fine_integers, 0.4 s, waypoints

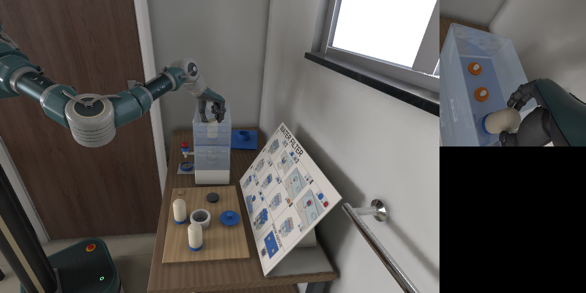R 627 -349 264, 0 -11 -99, 100 8 -1, 40, tips 14 20 125, 24 75 125, 6 75 125, -9 40 60, -21 40 54. Base. Camera 138 -1043 628, 53 70 -49, 80 -60 0
62656,-34865,26360,20813,22504,-1269,3956,1437,2038,12466,2371,7470,12528,647,7520,12547,-926,3971,5964,-2146,3972,5443,0,0,0

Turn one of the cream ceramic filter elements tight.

62738,-34863,26425,20103,23106,-1092,2064,1564,2949,12293,2371,7033,12528,631,7038,12426,-1006,4007,6439,-2120,3916,5840,3,2,-1
